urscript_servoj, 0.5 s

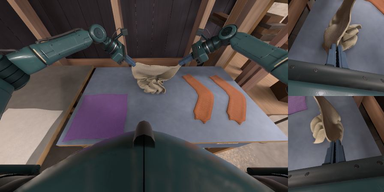R joints 83 48 -77 71 119 -68 -70, 599 -210 951, 20 67 -71, 98 -12 17, 2. L joints 87 34 -83 79 107 -58 -43, 586 60 953, 21 -63 -75, -98 -18 -12, 4. Torso joints 322. Base. Head 0 50. Camera 106 0 1245, 64 0 -77, 0 -100 0
servoj([1.4479, 0.8315, -1.3500, 1.2352, 2.0759, -1.1876, -1.2225]) # right
rq_move(249) # right
servoj([1.5176, 0.5997, -1.4491, 1.3864, 1.8733, -1.0145, -0.7476]) # left
rq_move(246) # left
set_torso([0.322])
set_base([0.000, 0.000, 0.0000])
set_head([-0.0003, 0.8727])

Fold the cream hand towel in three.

servoj([1.5611, 0.9025, -1.2461, 1.2736, 2.1402, -1.2754, -1.4316]) # right
rq_move(255) # right
servoj([1.6286, 0.6419, -1.3504, 1.4583, 1.9066, -1.0227, -0.9829]) # left
rq_move(255) # left
set_torso([0.321])
